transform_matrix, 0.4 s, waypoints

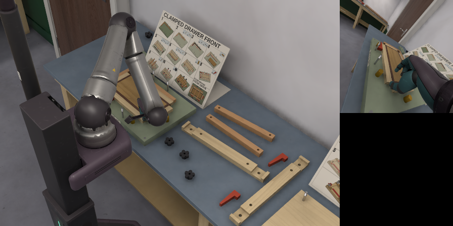R 357 129 95, 14 32 -93, 38 86 35, 20, tips 15 23 124, 16 71 126, 7 43 75, -10 40 66, -21 39 60. Base. Camera -438 -948 1440, 47 53 -71, 75 -66 0
matrix: -0.915 0.378 0.144 0.357 0.404 0.855 0.324 0.129 -0.001 0.355 -0.935 0.095; gripper: 0.020; thumb: 0.015 0.023 0.124; index: 0.016 0.071 0.126; middle: 0.007 0.043 0.075; ring: -0.010 0.040 0.066; little: -0.021 0.039 0.060
base: 0.000 0.000 0.000

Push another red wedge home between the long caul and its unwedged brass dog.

matrix: -0.767 0.623 0.153 0.369 0.642 0.745 0.183 -0.036 0.000 0.239 -0.971 0.081; thumb: 0.015 0.022 0.125; index: 0.016 0.072 0.126
